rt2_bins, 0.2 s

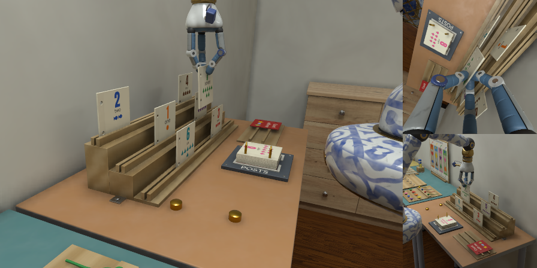R 535 22 231, -6 0 -100, 100 1 -6, 0, tips 0 -11 146, 6 4 146, -6 4 146. Base. Camera 277 701 301, 34 -89 -31, -93 -37 5

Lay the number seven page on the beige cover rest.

0 99 97 109 127 135 128 255 128 128 128 128 128 128 128 128 128 128 128 128
